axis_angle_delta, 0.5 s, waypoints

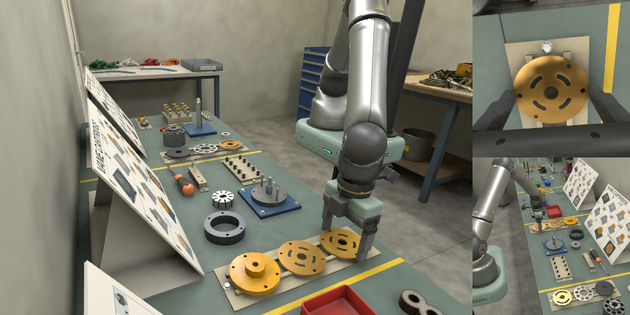R 380 444 25, 0 0 -100, 2 100 0, 95. Base. Camera 816 794 447, -40 -81 -42, -90 44 2

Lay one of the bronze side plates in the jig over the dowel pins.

position: 0.2 -0.8 2.2; rotation: -0.48 0.66 0.58 0.2; gripper: 8.5
